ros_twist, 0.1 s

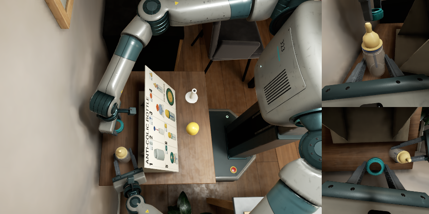R 656 72 167, 0 0 -100, 16 99 0, 61. L 636 175 56, 30 -82 -50, -94 -34 0, 61. Base. Camera 501 321 1068, -4 -35 -94, -100 1 4

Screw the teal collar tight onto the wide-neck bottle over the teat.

right_twist: {linear: {x: 0.001, y: 0.133, z: 0.073}, angular: {x: 0.01, y: -0.02, z: 0.57}}
right_gripper: {position: 0.057}
left_twist: {linear: {x: 0.000, y: 0.000, z: 0.000}, angular: {x: 0.00, y: 0.00, z: 0.00}}
left_gripper: {position: 0.055}
cmd_vel: {linear: {x: 0.000, y: 0.000}, angular: {z: 0.00}}
